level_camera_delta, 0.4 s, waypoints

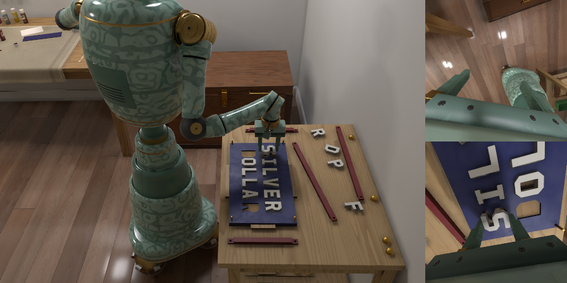R 170 1007 1116, 0 100 1, -100 0 4, 53. L -440 982 1786, 0 100 0, 85 0 -53, 110. Base. Camera 1055, -3 65 76, 100 5 0

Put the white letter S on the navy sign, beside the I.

R500512500500500500490 L500500500 B500500500
